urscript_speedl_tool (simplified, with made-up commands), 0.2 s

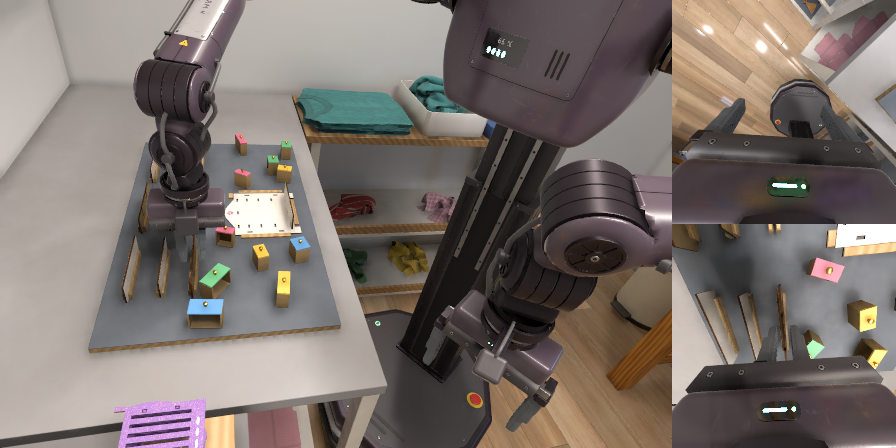R -178 503 517, 0 100 0, 98 0 22, 18. L 236 453 277, 0 100 0, -74 0 68, 110. Base. Camera 564, 9 62 78, 99 -14 0

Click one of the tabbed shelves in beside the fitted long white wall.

right: speedl(in_tool([-0.001, 0.000, 0.045, -0.03, -0.03, 0.00]), a=5)
right: rq_move(255)
left: speedl(in_tool([0.000, 0.000, 0.000, 0.00, 0.00, 0.00]), a=5)
left: rq_move(0)
set_base([0.000, 0.000, 0.00])
